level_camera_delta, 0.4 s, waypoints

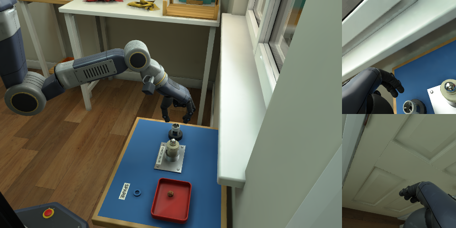R -169 300 -14, 0 100 0, 87 0 -49, 96, tips 15 -12 123, 21 106 124, 4 106 125, -13 107 122, -28 104 102. L 34 486 588, 0 100 0, -100 0 -9, 41, tips 14 -19 124, 24 -75 125, 6 -75 126, -10 -41 66, -21 -39 60. Base. Camera 1325, 2 62 78, 100 -3 0

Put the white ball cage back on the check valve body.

R500500500500500500500 L498532500500500500499t500500500i500500500m500500500r500501500l501500500 B500500500
